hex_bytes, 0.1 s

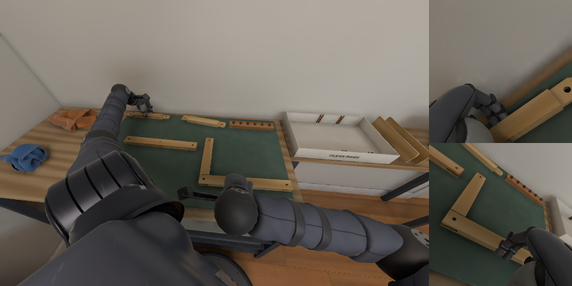R 45 460 196, -1 100 0, 25 1 97, 57, tips 15 10 124, 24 82 126, 7 82 125, -10 40 66, -22 39 59. L -385 535 723, 0 100 0, -12 0 -99, 23, tips 15 -27 124, 23 -65 126, 6 -65 125, -10 -40 63, -21 -39 57. Base. Camera 561, 0 73 68, 100 0 0

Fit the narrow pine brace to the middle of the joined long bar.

80080080080080080068780080080080080080080080080080080080080080080080A80178D800800800EBB8008008008008008008008008008008008007FD7FE7F2800800800
